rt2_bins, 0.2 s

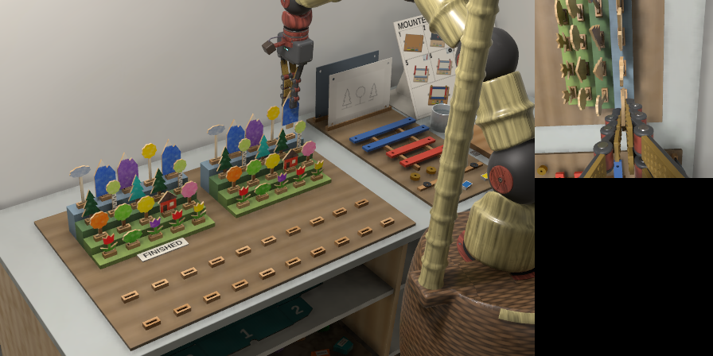R 714 233 195, -1 0 -100, 95 33 -1, 3. Base. Camera -1031 849 1155, 80 -26 -55, -28 -96 4

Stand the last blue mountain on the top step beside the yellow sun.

0 128 128 120 128 128 128 254 128 128 128
